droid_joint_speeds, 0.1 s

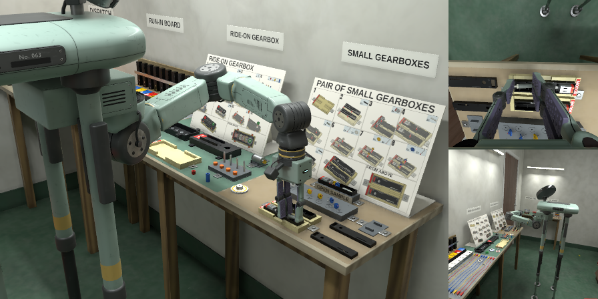R joints -17 101 86 121 79 84 76, 523 -302 45, 0 -7 -100, -1 100 -7, 33. Torso joints 608. Base. Camera -265 -985 628, 59 71 -37, 77 -64 -1

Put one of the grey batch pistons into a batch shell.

[0.01, -0.03, 0.05, -0.01, 0.05, -0.03, 0.01, 0.76, 0.000, 0.000, 0.000, 0.00]
